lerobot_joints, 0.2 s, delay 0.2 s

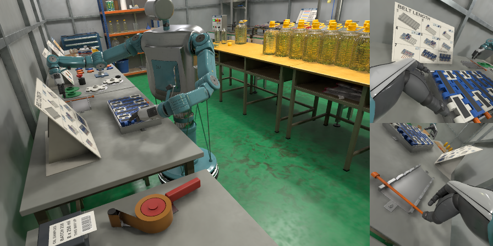R joints 62 55 -21 50 87 -94 -76, 530 -506 907, 0 0 -100, 51 86 1, 10, tips 15 29 124, 15 65 126, 7 43 74. L joints 60 31 -22 52 101 -86 -11, 582 221 927, -43 -73 -53, -86 50 0, 72, tips 15 12 123, 15 -106 124, 6 -44 74. Torso joints 255. Base. Camera 1283 975 1365, -72 -54 -43, -57 82 -8
{"right_j1.pos": 62.1, "right_j2.pos": 54.7, "right_j3.pos": -20.8, "right_j4.pos": 50.1, "right_j5.pos": 86.7, "right_j6.pos": -94.3, "right_j7.pos": -76.1, "right_grip.pos": 11, "right_thumb_x.pos": 15.2, "right_thumb_y.pos": 28.9, "right_thumb_z.pos": 124.3, "right_index_x.pos": 15.4, "right_index_y.pos": 64.8, "right_index_z.pos": 125.6, "right_middle_x.pos": 6.5, "right_middle_y.pos": 43.5, "right_middle_z.pos": 74.3, "left_j1.pos": 60.3, "left_j2.pos": 31.0, "left_j3.pos": -22.0, "left_j4.pos": 51.7, "left_j5.pos": 100.8, "left_j6.pos": -86.4, "left_j7.pos": -10.7, "left_grip.pos": 75, "left_thumb_x.pos": 15.3, "left_thumb_y.pos": 12.1, "left_thumb_z.pos": 122.8, "left_index_x.pos": 15.3, "left_index_y.pos": -105.7, "left_index_z.pos": 123.6, "left_middle_x.pos": 6.0, "left_middle_y.pos": -43.7, "left_middle_z.pos": 74.3, "t1.pos": 255.4, "forward.pos": 0.0, "left.pos": 0.0, "turn_left.pos": 0.0}

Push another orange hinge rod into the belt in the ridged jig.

{"right_j1.pos": 61.7, "right_j2.pos": 54.7, "right_j3.pos": -20.7, "right_j4.pos": 50.3, "right_j5.pos": 86.8, "right_j6.pos": -94.0, "right_j7.pos": -76.1, "right_grip.pos": 11, "right_thumb_x.pos": 15.0, "right_thumb_y.pos": 28.9, "right_thumb_z.pos": 124.3, "right_index_x.pos": 15.3, "right_index_y.pos": 65.1, "right_index_z.pos": 125.6, "right_middle_x.pos": 6.5, "right_middle_y.pos": 44.2, "right_middle_z.pos": 74.3, "left_j1.pos": 60.3, "left_j2.pos": 30.9, "left_j3.pos": -22.1, "left_j4.pos": 51.6, "left_j5.pos": 100.7, "left_j6.pos": -86.3, "left_j7.pos": -10.7, "left_grip.pos": 75, "left_thumb_x.pos": 15.6, "left_thumb_y.pos": 11.9, "left_thumb_z.pos": 122.9, "left_index_x.pos": 15.2, "left_index_y.pos": -105.7, "left_index_z.pos": 123.6, "left_middle_x.pos": 6.0, "left_middle_y.pos": -43.2, "left_middle_z.pos": 74.6, "t1.pos": 255.4, "forward.pos": -0.1, "left.pos": 0.0, "turn_left.pos": 0.0}
